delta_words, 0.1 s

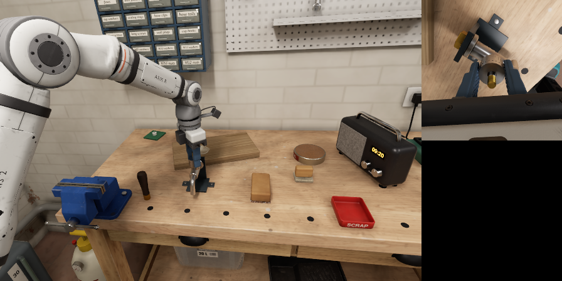R -81 434 670, 0 100 0, 49 0 -87, 33. Camera 550, -3 48 88, 100 6 0

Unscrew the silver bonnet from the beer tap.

R left 1 up 1 tipaway 0 close 11
